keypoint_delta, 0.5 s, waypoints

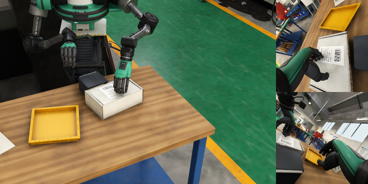R -307 967 1609, 11 71 -70, 10 -70 -70, 21, tips 15 29 124, 21 65 126, 4 65 125, -12 65 121, -27 67 109. L -63 1024 1504, 4 99 12, 31 -12 94, 57, tips 15 -10 124, 21 -82 125, 4 -82 125, -12 -83 122, -27 -85 109. Base. Camera 1973, 1 57 82, 100 -2 0

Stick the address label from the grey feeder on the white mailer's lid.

R502500498499504502500498496t500500500i500500500m500499500r500500500l500500500 L500507499503497508501501499i499497501m500499501r500500500 B500500500
